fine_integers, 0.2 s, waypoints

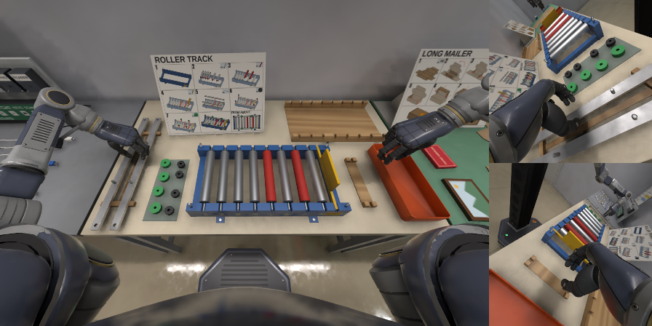R 396 -434 153, 0 0 -100, -18 98 0, 26, tips 15 26 125, 24 67 125, 6 68 125, -10 41 66, -21 40 59. L 473 395 59, 0 0 -100, -1 100 0, 36, tips 15 -22 124, 24 -72 125, 6 -72 125, -10 -40 67, -21 -39 59. Base. Head 0 56. Camera 104 0 560, 56 0 -83, 0 -100 0
39571,-43420,15254,2807,-31286,-13,2609,1526,2614,12451,2383,6685,12525,613,6760,12526,-985,4053,6576,-2109,3953,5916,47331,39510,5916,88,-31367,11,3554,1504,-2174,12388,2366,-7239,12486,600,-7219,12483,-988,-4012,6650,-2133,-3870,5924,0,0,0,7,9783

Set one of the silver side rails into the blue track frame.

39576,-43340,15215,2807,-31285,-8,2606,1537,2609,12453,2381,6689,12523,610,6764,12523,-988,4053,6589,-2169,3960,5852,47329,39505,5647,90,-31379,3,3592,1516,-2141,12394,2363,-7245,12483,597,-7232,12485,-1023,-4032,6605,-2076,-3869,5997,11,-8,-1,21,9781
